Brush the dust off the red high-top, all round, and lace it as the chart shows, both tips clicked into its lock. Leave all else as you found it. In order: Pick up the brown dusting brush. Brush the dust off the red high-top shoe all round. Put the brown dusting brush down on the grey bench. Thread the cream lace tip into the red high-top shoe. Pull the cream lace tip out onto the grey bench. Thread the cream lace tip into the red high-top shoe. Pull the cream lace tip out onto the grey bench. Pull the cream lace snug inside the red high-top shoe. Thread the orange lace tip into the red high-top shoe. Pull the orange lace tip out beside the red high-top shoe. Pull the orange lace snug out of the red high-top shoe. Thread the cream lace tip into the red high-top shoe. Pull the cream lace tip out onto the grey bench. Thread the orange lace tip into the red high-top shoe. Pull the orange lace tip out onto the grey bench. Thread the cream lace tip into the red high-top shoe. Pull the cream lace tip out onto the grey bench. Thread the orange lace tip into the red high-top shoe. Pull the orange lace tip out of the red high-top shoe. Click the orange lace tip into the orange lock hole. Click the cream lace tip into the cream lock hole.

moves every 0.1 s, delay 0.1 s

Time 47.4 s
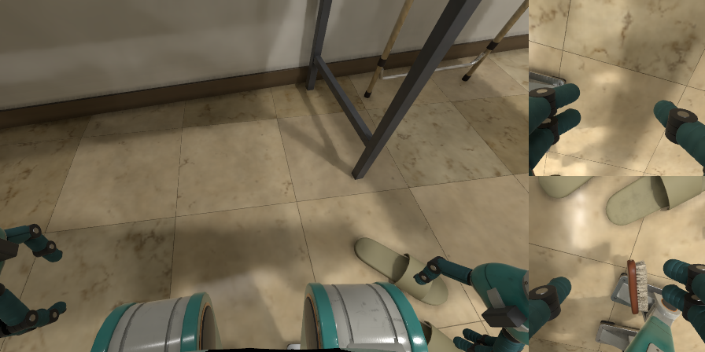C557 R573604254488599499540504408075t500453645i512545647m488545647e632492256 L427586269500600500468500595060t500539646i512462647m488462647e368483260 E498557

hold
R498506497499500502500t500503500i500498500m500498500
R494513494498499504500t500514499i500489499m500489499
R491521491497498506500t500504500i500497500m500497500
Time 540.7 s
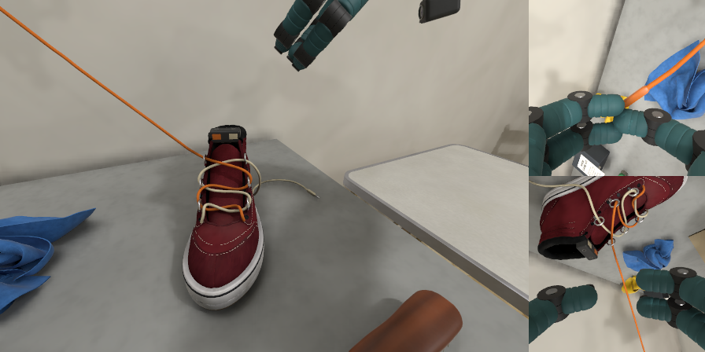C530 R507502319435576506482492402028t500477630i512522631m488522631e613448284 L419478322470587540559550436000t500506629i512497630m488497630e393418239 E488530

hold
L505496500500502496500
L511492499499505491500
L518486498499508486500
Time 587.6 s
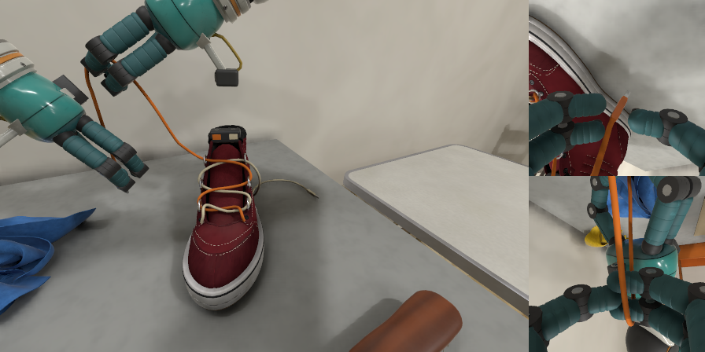C530 R457507321415552492509500400000t500495628i512501630m488501630e577470301 L456538320546587520426525562013t500516629i512485631m488485631e386469250 E488530

Lt500497500i500505500m500505500
Lt500497500i500505500m500505500
Lt500497500i500505500m500505500
Lt500496500i500505500m500505500
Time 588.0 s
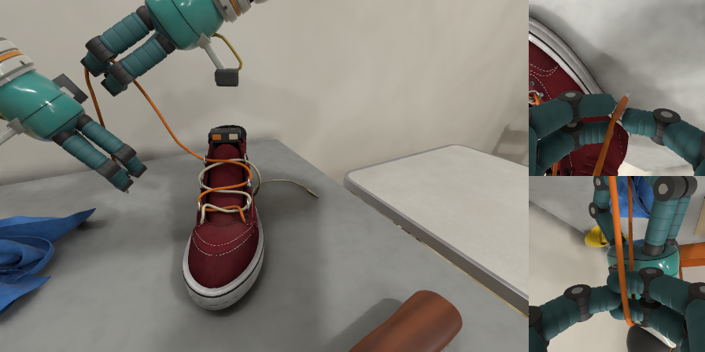C530 R457507321415552492509500400000t500495628i512501630m488501630e577470301 L456538320545587520426524563004t500512629i512491631m488491631e386469250 E488530

Lt500496500i500504500m500504500
Lt500501500i500501500m500501500
Lt500498498i500503498m500501499
Lt500495496i500505496m500503497
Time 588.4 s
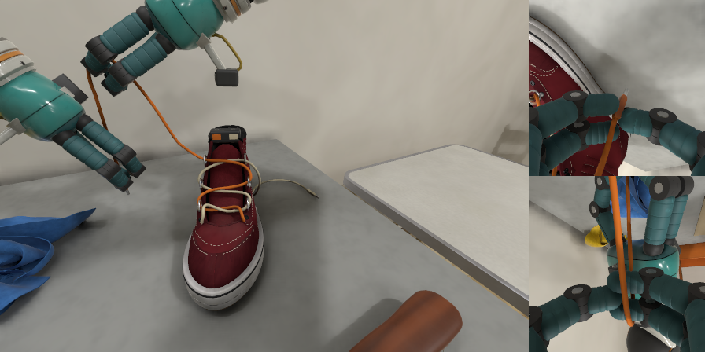C530 R457507321415552492509500400000t500495628i512501630m488501630e577470301 L456538320546587520426525563000t500511630i512493631m488495631e386469250 E488530

Lt500493495i500506496m500505496
Lt500494496
Lt500495498m500503500
Lm500502500
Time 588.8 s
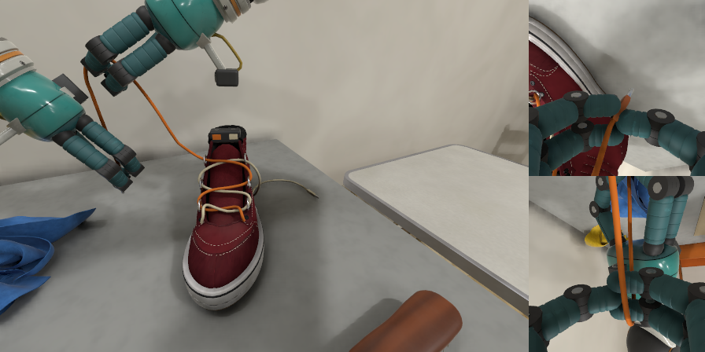C530 R457507321415552492509500400000t500495628i512501630m488501630e577470301 L456538320546587520426525563000t500508628i512494630m488498628e386469250 E488530

Lt500495498
Li500507497m500502499
hold
Lt500494497
Lm500503499
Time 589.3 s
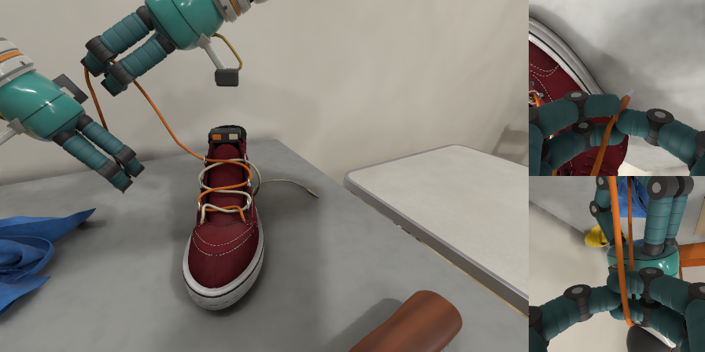C530 R457507321415552492509500400000t500495628i512501630m488501630e577470301 L456538320546587520426525563000t500508628i512494630m488499629e386469250 E488530

Lt500494496
Lt500494496i500508496
hold
hold
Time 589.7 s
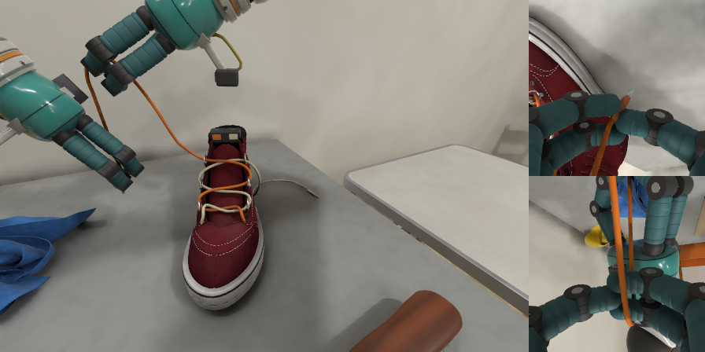C530 R457507321415552492509500400000t500495628i512501630m488501630e577470301 L456538320546587520426525563000t500507629i512494631m488499629e386469250 E488530

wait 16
L499499500
L495494500t500489493i500511494m500506496e498493498
L491489499t500485489i500515491m500510493
L488486499
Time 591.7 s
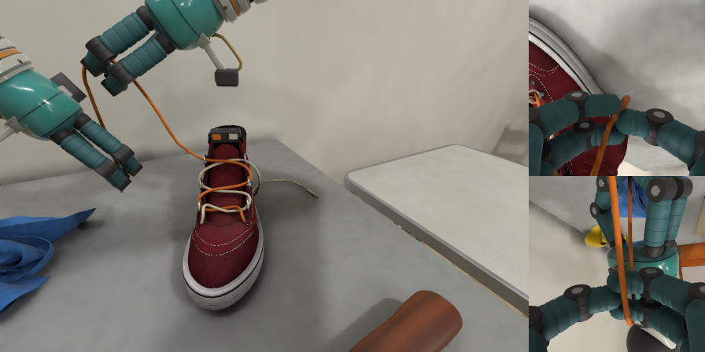C530 R457507321415552492509500400000t500495628i512501630m488501630e577470301 L455537320546587520426525563000t500507628i512495631m488500629e385468250 E488530

L489486499t500486489i500516490m500509494
L494491500t500486490
L498497500
hold
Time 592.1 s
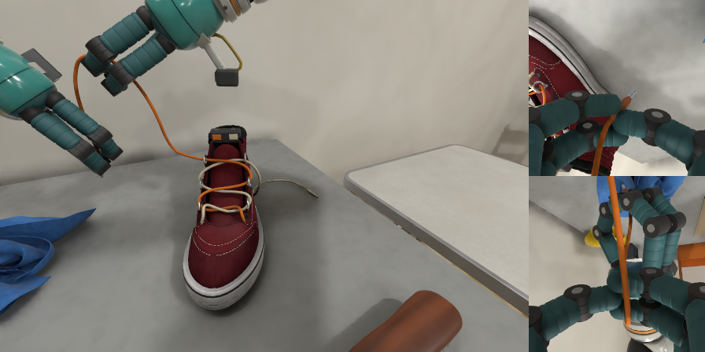C530 R457507321415552492509500400000t500495628i512501630m488501630e577470301 L451532320546587520426524563000t500506628i512495631m488502627e383465247 E488530

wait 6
Rt500500503i500500503m500501503
Rt500478517i500524517m500523517
Rt500449521i500560519m500560519
Rt500442513i500565511m500565511
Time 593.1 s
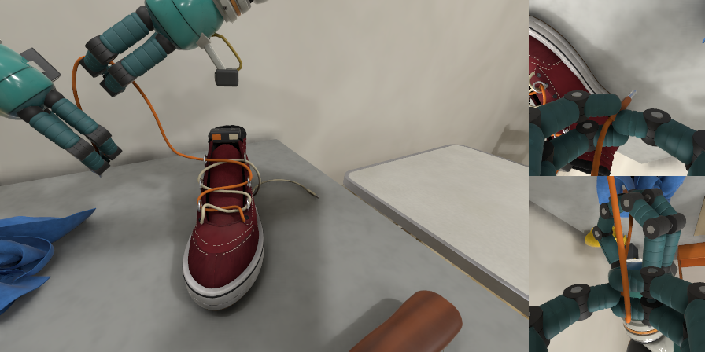C530 R457507321415552492509500400000t500490635i512506636m488506636e577470301 L451532320546587520426525563000t500506628i512495631m488502627e383465247 E488530

Rt500452500i500544501m500544501
Ri500522496m500522496
Rt500488497i500510497m500510497
hold
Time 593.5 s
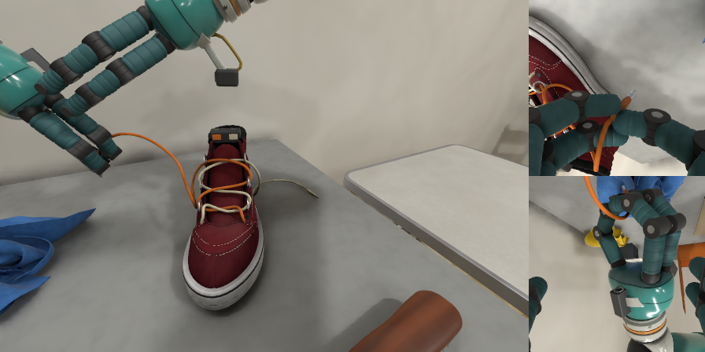C530 R457507321415552492509500400123t500429647i512569648m488568648e577470301 L451532320546587520426525563000t500506628i512495631m488502627e383465247 E488530

Rt500498499
hold
hold
hold
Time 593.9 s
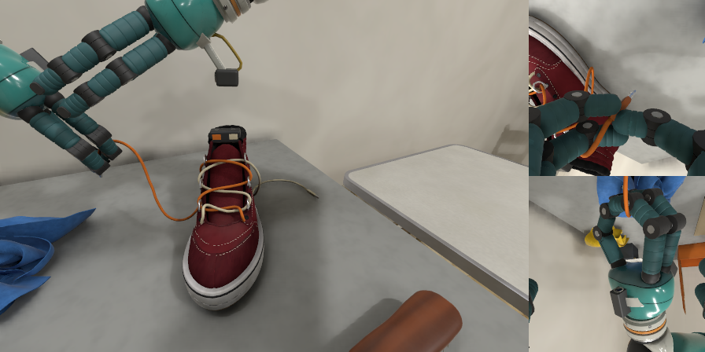C530 R457507321415552492509500400126t500425646i512574647m488574647e577470301 L451532320546587520426525563000t500506628i512495631m488502627e383465247 E488530

hold
hold
hold
hold
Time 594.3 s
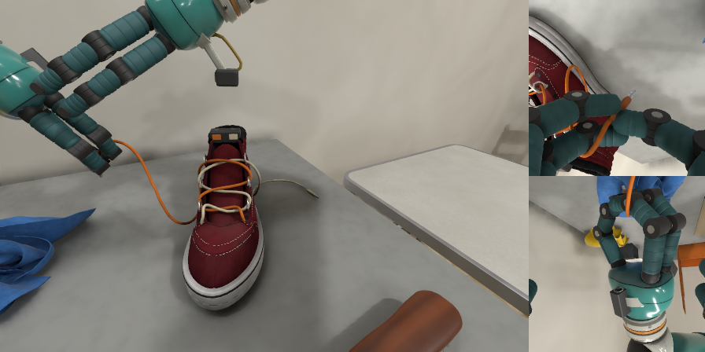C530 R457507321415552492509500400126t500425645i512574646m488574646e577470301 L451532320546587520426525563000t500506628i512495631m488502627e383465247 E488530

hold
hold
hold
hold
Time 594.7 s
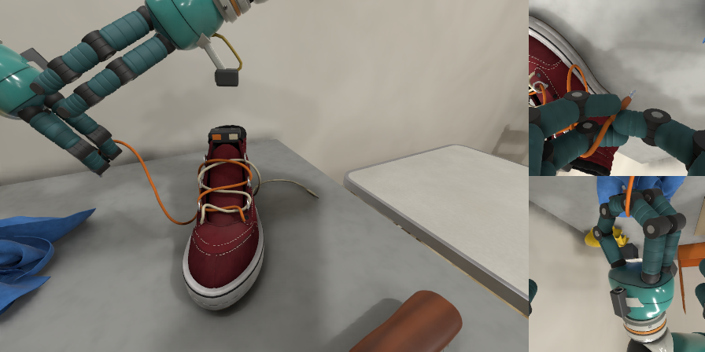C530 R457507321415552492509500400126t500424645i512574646m488574646e577470301 L451532320546587520426525563000t500506628i512495631m488502627e383465247 E488530

hold
hold
hold
R502498500500500495500t500505500i500496500m500496500
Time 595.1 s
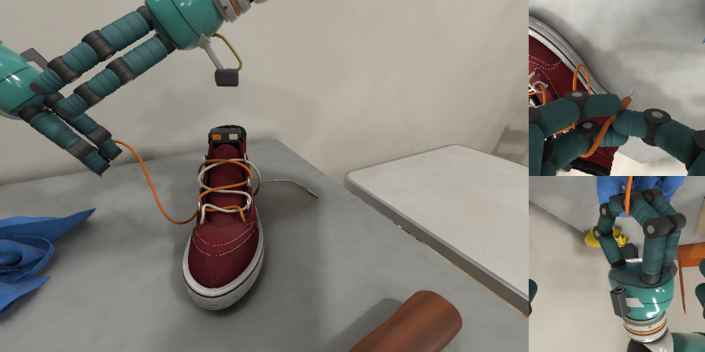C530 R457507321415552492509500400126t500424645i512574646m488574646e577470301 L451532320546587520426525563000t500506628i512495631m488502627e383465247 E488530

R504496500501500490500t500513500i500488500m500488500
R505494501502500484500t500513500i500488500m500488500e487462502
R507494500501501479500t500510500i500489500m500489500
R508491500502501476500t500507500i500489500m500489500
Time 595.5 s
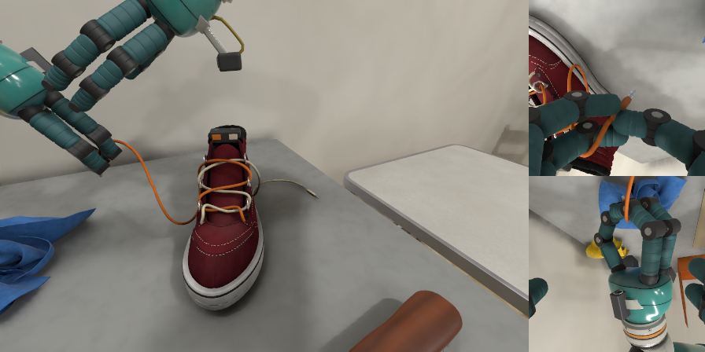C530 R458506321423563493509500400111t500436645i512563647m488563647e574462302 L451532320546587520426525563000t500506628i512495631m488502627e383465247 E488530

R510491500502500476500t500505500i500489500m500489500
R518487501502500480500t500505500i500489500m500489500
R527484501501500486500t500506500i500489498m500489498 L501499501500499500500
R538479500501500493500t500507500i500488493m500488493e523479493 L506494504500494498500
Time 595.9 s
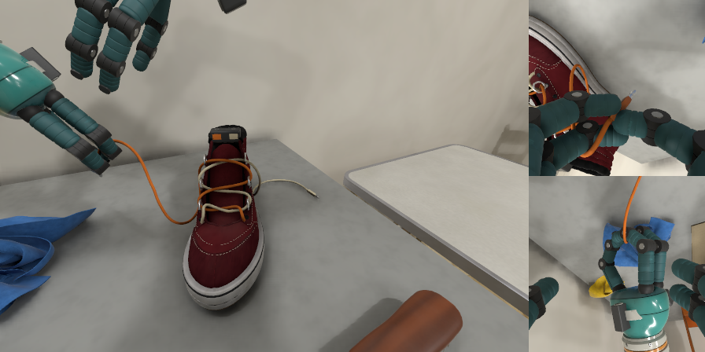C530 R464503321447585495508500400090t500443646i512551647m488551647e566446301 L451532320546587520426525563000t500506628i512495631m488502627e383465247 E488530

R545476499t500509500i500495497m500495497e538482491 L512488508500487494500
R549476500t500509498i500496494m500496494e545487488 L520480515500478490500
R549483501499501502500t500509494e546496487 L527474520499471486500
R546496505500504507500t500504496i500499499m500499499e551506485 L531469523499469483500
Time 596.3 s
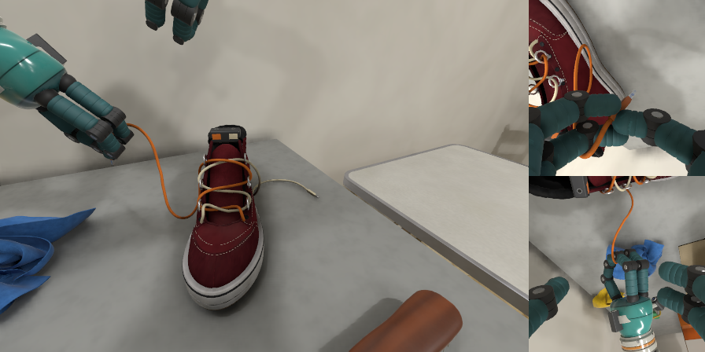C530 R483493321452588496508500400070t500453645i512540642m488540642e581439297 L455527323548583529418531547000t500506628i512495631m488502627e384463248 E488530

R544515510500506512500t500502502i500497499m500497499e555518483 L532472522499470482500
R543528513500508516500t500500501i500499499m500499499e555527480 L532477518499476484500
R540530514500509518500t500503498i500499500m500499500e551530477 L532482514499484488500
R532527511500507515500t500506497i500498500m500498500e538526480 L531491509499492494500
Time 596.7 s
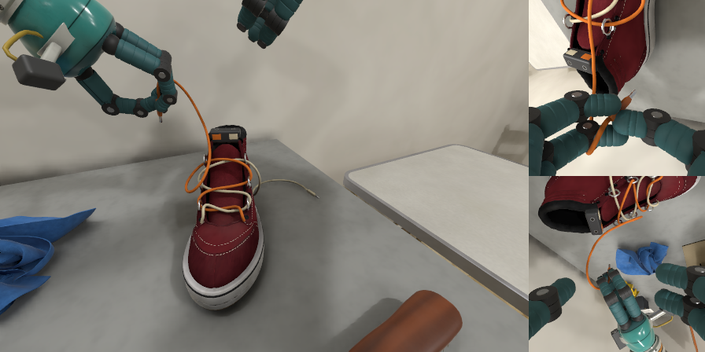C530 R501497325439579501499501400062t500458644i512537639m488537639e603445289 L469515333551571548416553512000t500505628i512495631m488502627e388459252 E488530

R522519508500505511500t500501496i500501500m500501500 L530498504500497498500
R511509505500503506500t500501499i500499500m500499500 L525501503
Rt500499498i500502500m500502500 L519505501
Rt500500498 L510508501
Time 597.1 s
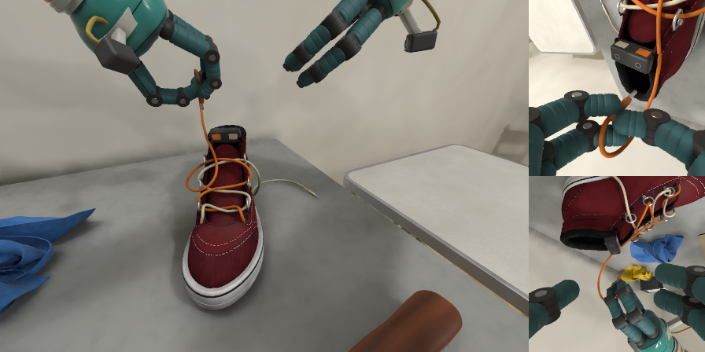C530 R511505329426567507491500400059t500461639i512537639m488537639e615454283 L482512335551569552418557505000t500505628i512495631m488502627e394459259 E488530

L504510500
L501510500
L500506500
hold
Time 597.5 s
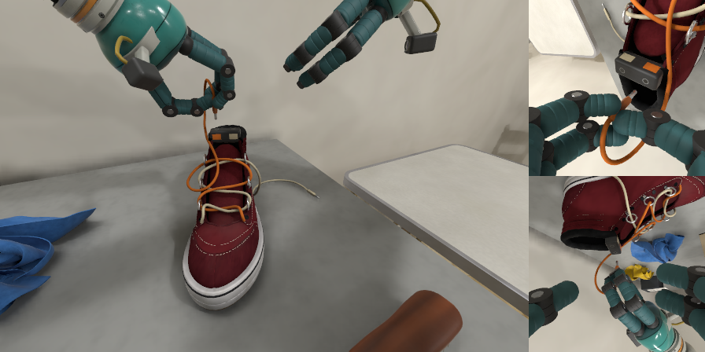C530 R511505329426567507491500400060t500461638i512538639m488538639e615454283 L485516336551568552418557505000t500505628i512495631m488502627e397462261 E488530

hold
L500501500
hold
hold
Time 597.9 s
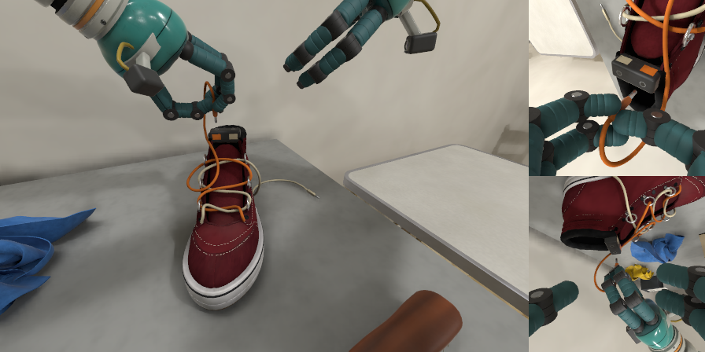C530 R511505329426567507491500400060t500461637i512538639m488538639e615454283 L485517336551568552418557505000t500505628i512495631m488502627e397462261 E488530

hold
L500501500500500499500
L499503501
L499504501500499499500
L499504501501499498500
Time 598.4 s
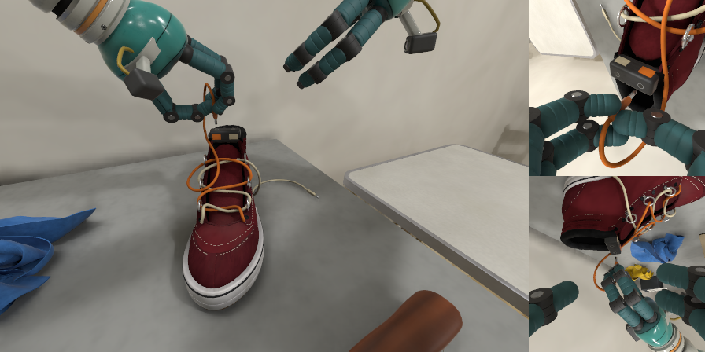C530 R511505329426567507491500400060t500461637i512538639m488538639e615454283 L485518336552568552419558505000t500505628i512495631m488502627e396463261 E488530

hold
hold
L500500500
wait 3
L500501500
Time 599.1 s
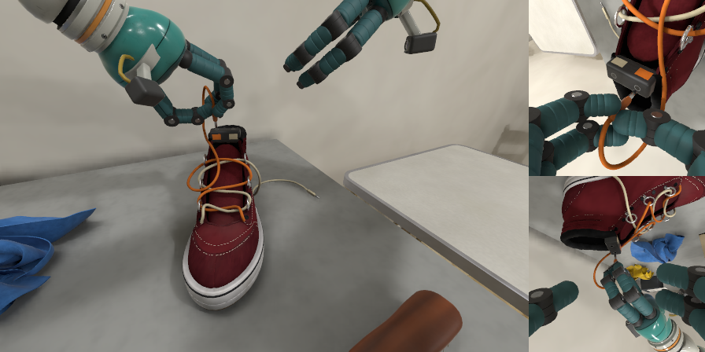C530 R511505329426567507491500400060t500461637i512538639m488538639e615454283 L484519336553567553420559505000t500505628i512495631m488502627e396465260 E488530

L501503500
L501504500
L500504500
L500505500
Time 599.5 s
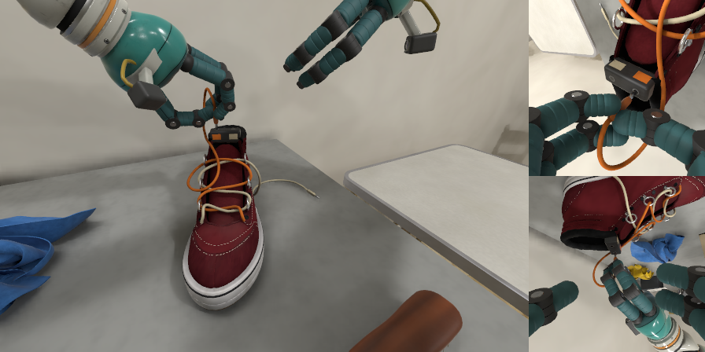C530 R511505329426567507491500400060t500461637i512538639m488538639e615454283 L485520336553566553420560505000t500505628i512494631m488502627e396465261 E488530

L500505500
L500505500
hold
hold
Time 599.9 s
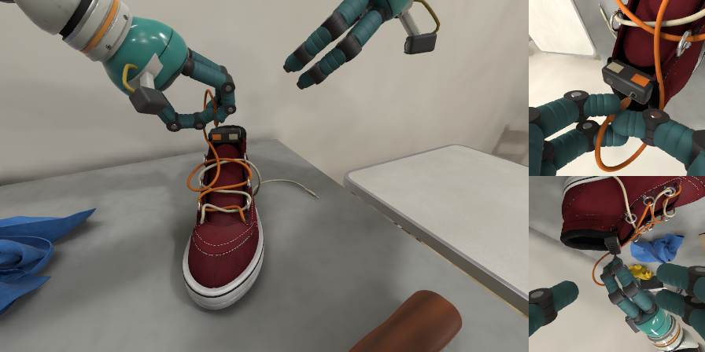C530 R511505329426567507491500400060t500461637i512538639m488538639e615454283 L485520336553566553420560505000t500505627i512494631m488502627e396466261 E488530

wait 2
L499504500
L499506500
L499508500
L498508500
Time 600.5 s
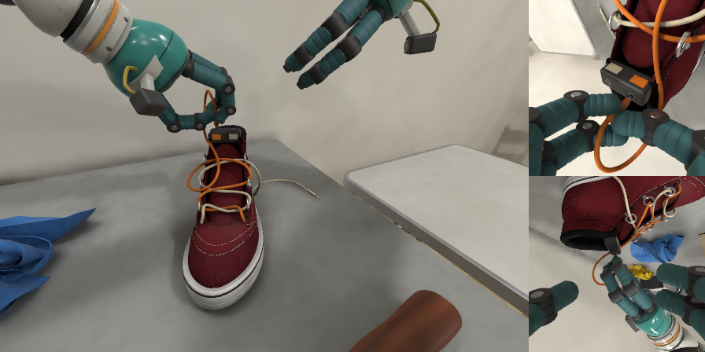C530 R511505329426567507491500400060t500461637i512538639m488538639e615454283 L485521336553566553420560506000t500504627i512494631m488502627e396466261 E488530

L498507500
hold
hold
L498508500
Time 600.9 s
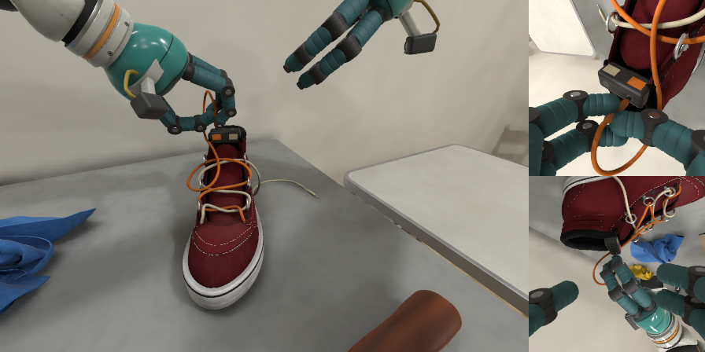C530 R511505329426567507491500400060t500461637i512538639m488538639e615454283 L485522337553566553420560506000t500504626i512494631m488502627e396467261 E488530

L498509499
L498509499
L498506500
hold
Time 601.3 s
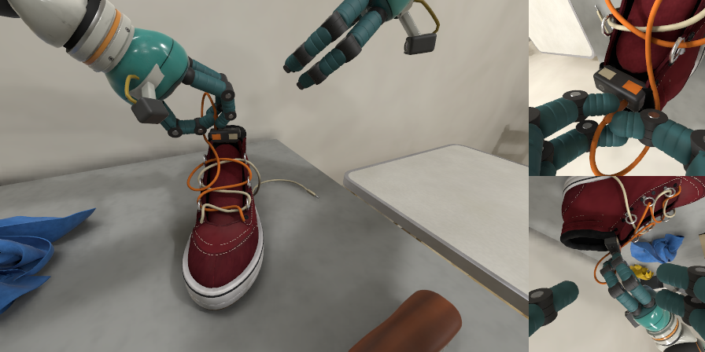C530 R511505329426567507491500400060t500461637i512538639m488538639e615454283 L485523336553566553420560506000t500503626i512493632m488502627e396468261 E488530

hold
hold
L498504499
L498502499
L498501500
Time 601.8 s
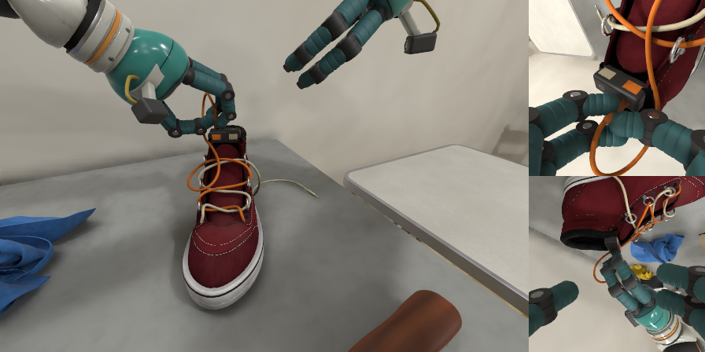C530 R511505329426567507491500400060t500461637i512538639m488538639e615454283 L485523336553566553420560506000t500503626i512493632m488502627e396468261 E488530

L498500500
L498499500
L499500500
hold
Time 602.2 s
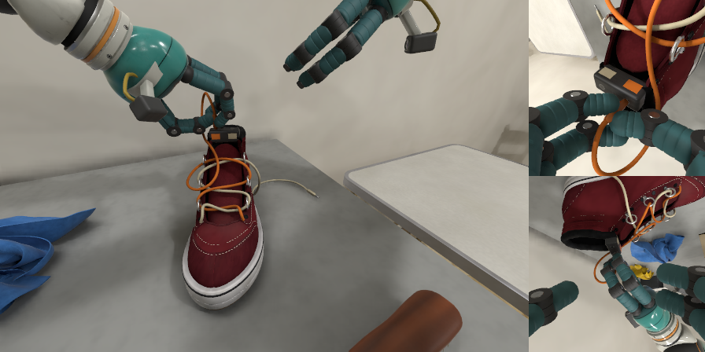C530 R511505329426567507491500400060t500461637i512538639m488538639e615454283 L484522336553567553420560505000t500504626i512494632m488502627e396467261 E488530

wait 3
L500499500
L501498500
L501497500
hold
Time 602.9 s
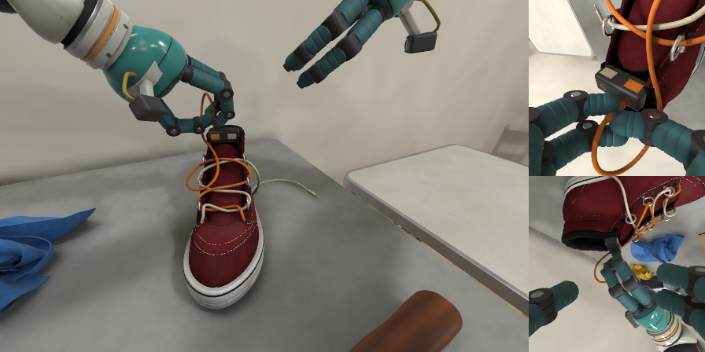C530 R511505329426567507491500400060t500461637i512538639m488538639e615454283 L484522336553567553420559505000t500504626i512494632m488502627e396467260 E488530

hold
L500499500
Le501495501
hold
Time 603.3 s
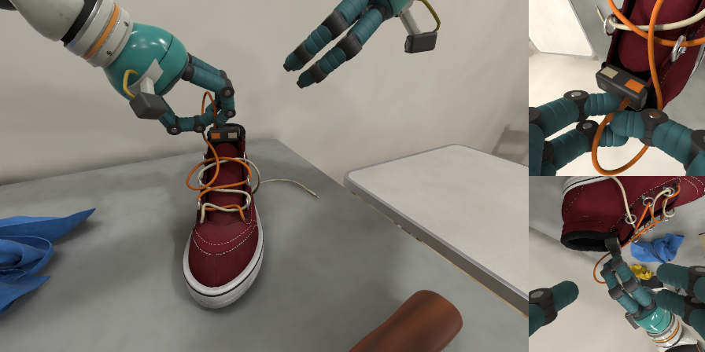C530 R511505329426567507491500400060t500461637i512538639m488538639e615454283 L484522336553567553420559505000t500504627i512494632m488502627e396467261 E488530

hold
L500501500
hold
L500501499
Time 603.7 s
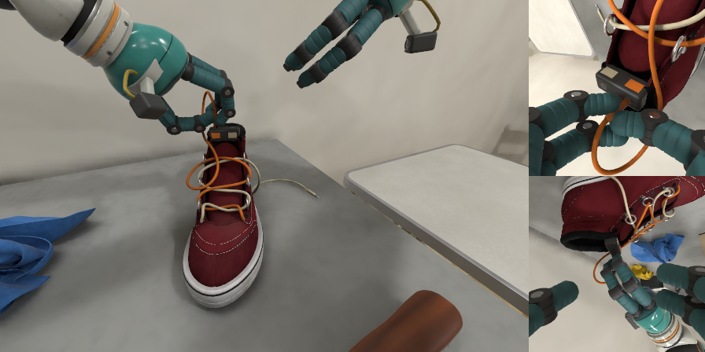C530 R511505329426567507491500400060t500461637i512538639m488538639e615454283 L484522336553566553420560505000t500504627i512494632m488502627e396466261 E488530

L500501499
hold
hold
Lt500490493i500515490m500506496
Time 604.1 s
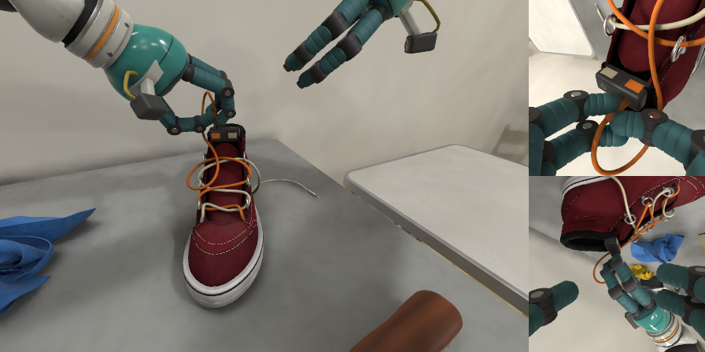C530 R511505329426567507491500400060t500461637i512538639m488538639e615454283 L484522337553566553420560505000t500504626i512494632m488502627e396466261 E488530

Lt500498498i500506494m500498500
Lt500508502i500496498m500488503
Lt500511503i500492498m500485503
Lt500512504i500492499
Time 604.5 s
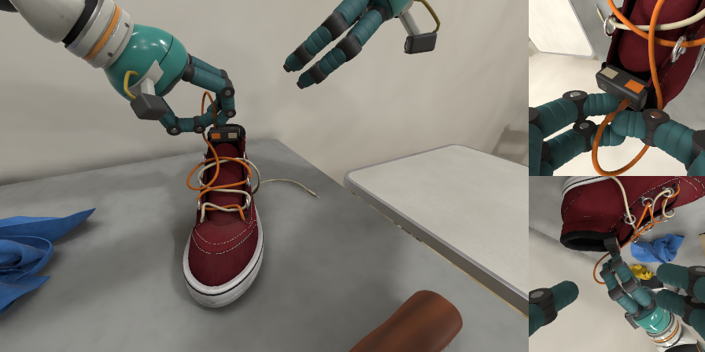C530 R511505329426567507491500400060t500461637i512538639m488538639e615454283 L484522337553566553420560505000t500505626i512493632m488498628e396466261 E488530

Lt500510502i500493499
Li500498500
Lt500506501
Lt500505502
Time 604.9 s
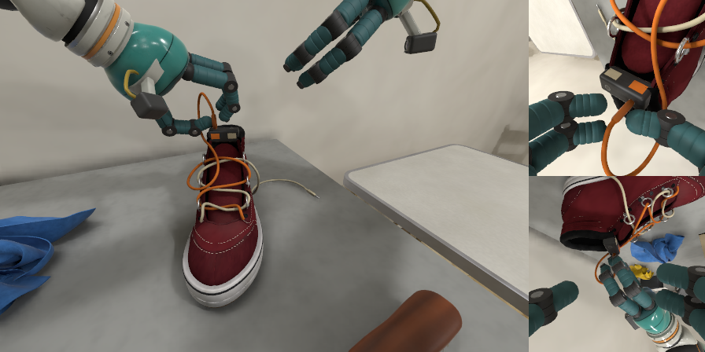C530 R511505329426567507491500400060t500461637i512538639m488538639e615454283 L485522336553566553420560506013t500516628i512485630m488486631e396466261 E488530

hold
Lt500504503
hold
Lt500503503
Rt500505495i500492492m500492492 L498502499t500512503i500493500m500493500
Rt500511492i500488492m500488492 L498500499t500514503
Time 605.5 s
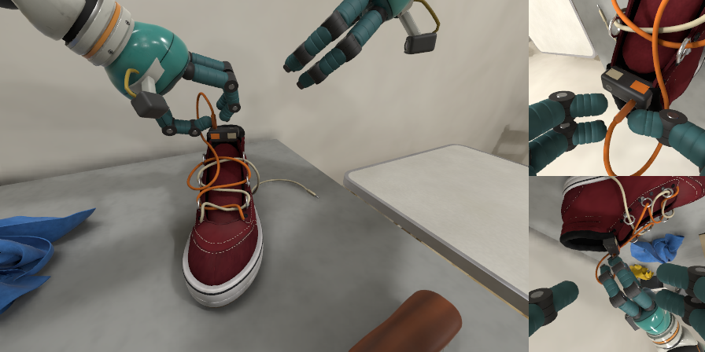C530 R511505329426567507491500400060t500461637i512538639m488538639e615454283 L485521336553566553420560506014t500516629i512485630m488485631e396466261 E488530

Rt500510493i500489493m500489493 L498498498t500514503m500494500
Ri500491497m500491497 L497497497t500511502
R500503502498502498500t500503499i500494499m500494499 L498496492
R502509505494506495500t500502500i500495500m500495500 L499492487t500498499
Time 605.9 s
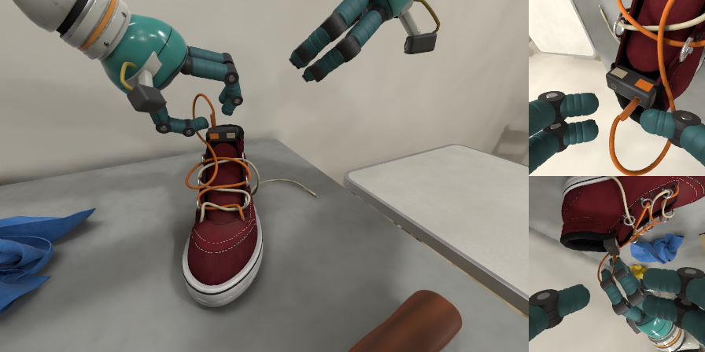C530 R511505329426567507491500400036t500472630i512525631m488525631e615454283 L484520335553567553420559505032t500528631i512479630m488479631e396465260 E488530

R504519509488512490500t500503500i500495500m500495500 L500490483t500493499
R505529513482519484500t500508500i500496500m500496500 L500490480t500493499
R506536516480525480500t500504499i500500499m500500499e468489520 L498483479500501501500
R507538518481528479500t500502500i500499500m500499500e463490521 L494472480501503501500
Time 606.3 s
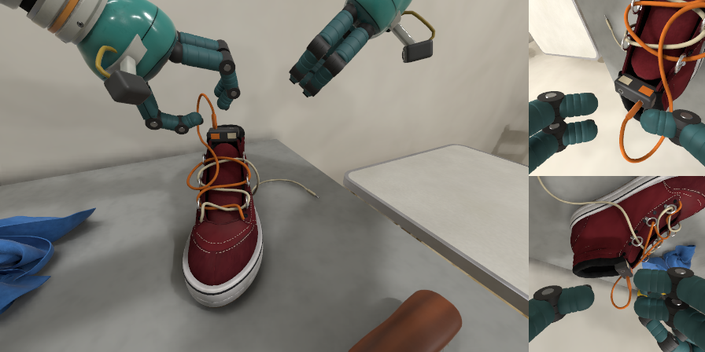C530 R513513332438578506473486405026t500476629i512519631m488519631e609452287 L484516329553566553420559505029t500525630i512479630m488478631e392463257 E488530

R507535517484527480500t500499500i500499500m500499500e462494519 L493468484503509502500e489469485
R506530514488524483500t500501499i500497499m500497499e466498515 L494475490507518504500e493471487
R505526512491521485500t500501500i500499500m500499500e469500513 L495481496510524506500e494482490
R505525511493519486500t500503499i500498499m500498499e470502512 L494485499511526506500e493501493
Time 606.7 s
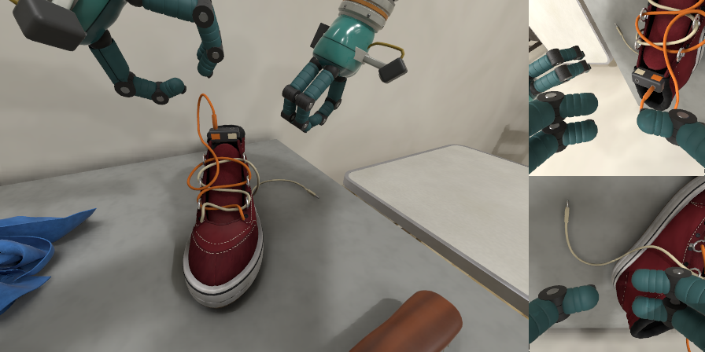C530 R517529339465593504435478427023t500478629i512518630m488518630e595450295 L482505322557566549419556520028t500523630i512478630m488478631e388453252 E488530

R504523510495518487500t500500501i500500501m500500501 L495486501513527505500e492523495
R503520510496518488500t500503500i500498500m500498500 L496487500515529504500e494538497
R503521509496517488500t500501501i500501501m500501501 L497490500515529504500e498544501
R504527508497516489500 L496489501519532503500e504550504
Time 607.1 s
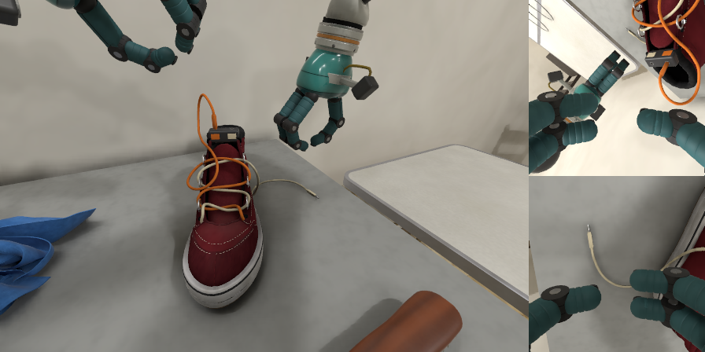C530 R519538344484599502415487450020t500480629i512517630m488517630e582451299 L480499321569563536431542559028t500523630i512478630m488478631e385460249 E488530

R504533507498514490500 L495486502524537501500e513557508
R502534506499511492500 L494484502526537500500e521553512
R501531503 L495488501522531499500e522537512
R501523501 L497492501517522498500
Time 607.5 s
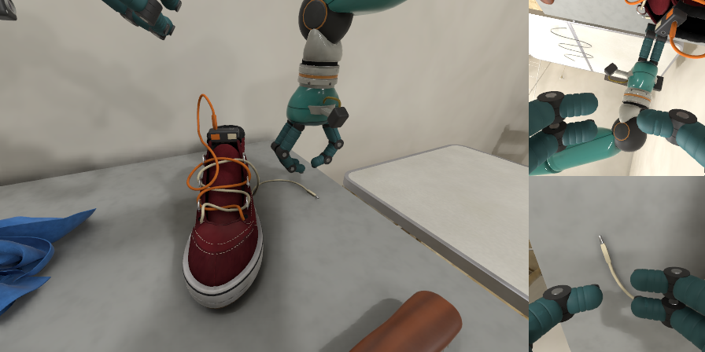C530 R521550346498600500406498467020t500481630i512518631m488518631e571458302 L478494321580557520464519591028t500523630i512478630m488478631e390482252 E488530

R499490499 L498500500500500500500
R497478500
hold
R500502499
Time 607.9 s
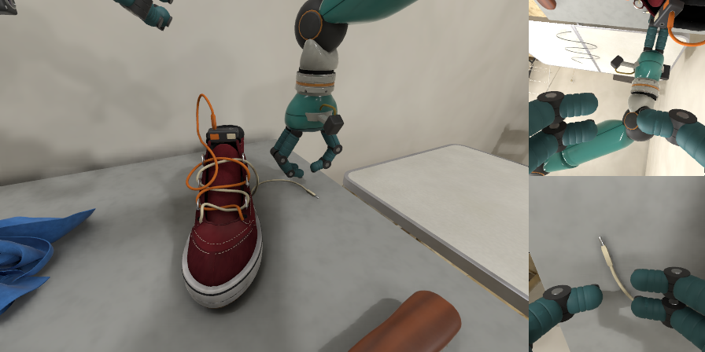C530 R521552347499600500405500470020t500481630i512518631m488518631e570459302 L478492321581556517471514595028t500523630i512478630m488478631e390482253 E488530

L499502500500500500500
L499500500
Le498494499
hold
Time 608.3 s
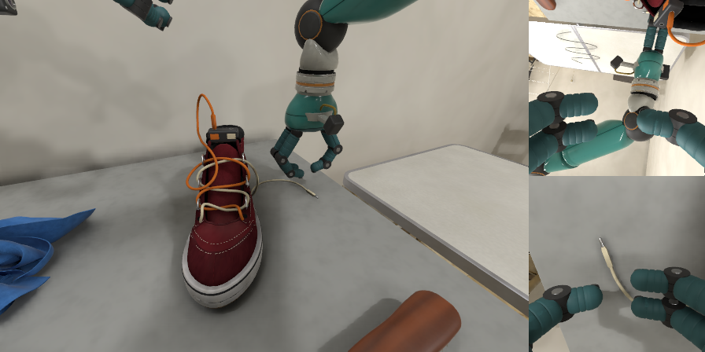C530 R521552347500600500405500470020t500481630i512518631m488518631e570459302 L477492321581557517471513595028t500523630i512478630m488478631e390482253 E488530

Le497491499
hold
hold
hold
